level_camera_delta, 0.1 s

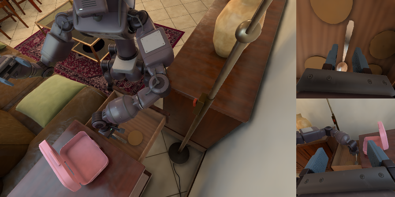R -601 437 410, 91 0 -41, -41 9 -91, 94. L -261 829 253, 22 97 -12, -52 1 -85, 36. Camera 892, -7 86 50, 100 8 0

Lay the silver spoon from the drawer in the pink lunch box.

R500499500500500500500 L491530500500500499500
